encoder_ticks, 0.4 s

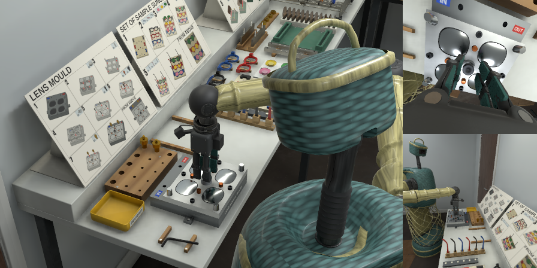R joints 98 42 83 114 -86 -86 34, 678 -101 95, 0 0 -100, 61 -79 0, 34. Torso joints 585. Base. Camera -404 477 1115, 72 -37 -59, -47 -88 -1
3165,2526,2987,3349,1067,1074,2439,34,585,0,0,2048

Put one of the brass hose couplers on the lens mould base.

3171,2466,3000,3218,1089,1057,2368,38,580,0,0,2048
